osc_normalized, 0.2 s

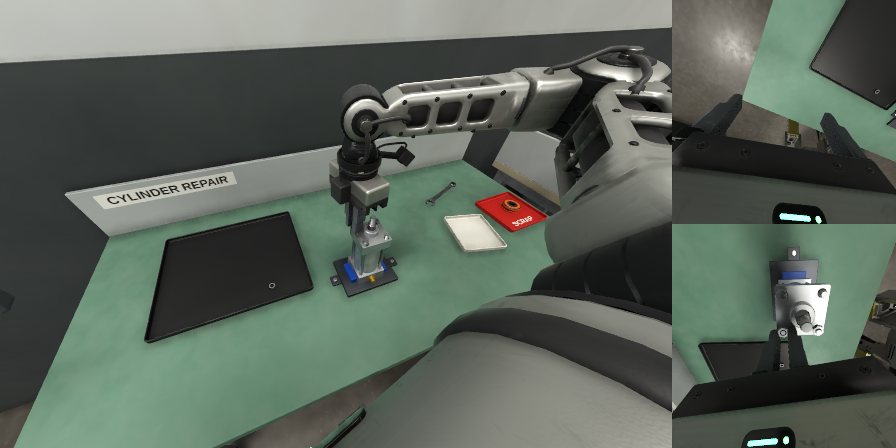R 358 -250 158, 0 0 -100, -100 1 0, 12. L 395 257 253, 0 0 -100, 0 -100 0, 110. Base. Head -33 45. Camera 108 -44 476, 59 -39 -71, -54 -84 0

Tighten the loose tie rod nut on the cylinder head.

[0.012, -0.004, 0.000, 0.000, 0.000, -0.625, 1.00, 0.000, 0.000, 0.000, 0.000, 0.000, 0.000, -1.00, 0.000, 0.000, 0.000, 0.000, 0.000]
